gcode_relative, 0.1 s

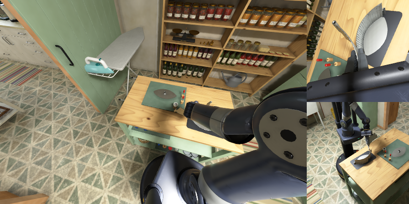R 424 93 976, 61 -27 -74, -63 -74 -24, 5. Base. Camera 4 190 1524, 51 29 -81, 49 -87 0

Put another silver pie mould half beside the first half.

G91 G1 X-2.6 Y-11.4 Z-0.8 A-0.3 B0.1 C-4.2 S0.3
